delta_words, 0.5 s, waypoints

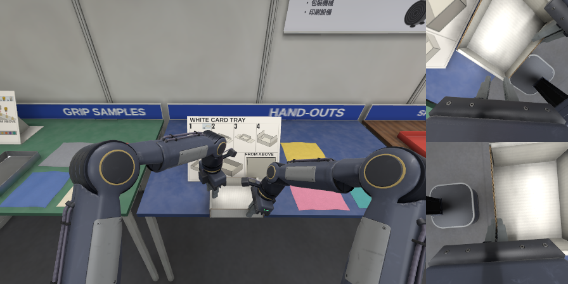R 138 670 436, -34 94 0, 0 1 100, 2. L -3 592 475, 0 100 -1, 51 -1 -86, 28. Base. Camera 1511, 0 61 80, 100 0 0

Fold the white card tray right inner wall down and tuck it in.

R right 46 away 14 tipaway 0 close 2 L right 26 up 6 near 6 cw 17 open 6 B500500500
